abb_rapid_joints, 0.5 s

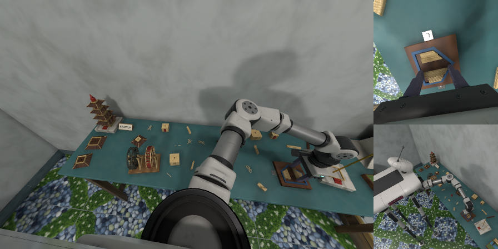R joints 16 94 104 85 85 77 -10, 549 -482 42, 1 1 -100, 100 -1 1, 60. Torso joints 628. Base. Camera 248 10 638, 67 9 -74, 13 -99 0
MoveAbsJ [16.4,94.4,104.1,85.1,84.7,77.3,-9.9], vmax, fine, tool0;
g_MoveTo 60.0;
Set_torso [627.6];
Set_base [0.0,0.0,0.0];

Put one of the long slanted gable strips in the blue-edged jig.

MoveAbsJ [16.7,94.1,104.4,84.8,84.9,77.0,-10.3], vmax, fine, tool0;
g_MoveTo 57.2;
